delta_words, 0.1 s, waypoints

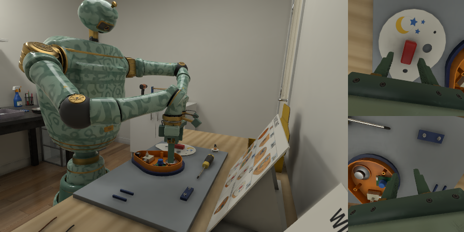R 0 281 677, 0 100 0, -1 0 -100, 35. L 34 324 1010, 0 100 0, -40 0 -92, 56. Base. Camera 1150, 1 19 98, 100 -4 0

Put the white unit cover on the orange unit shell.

R right 22 down 3 near 50 cw 5 L left 1 up 1 near 1 tipaway 0 B500500500
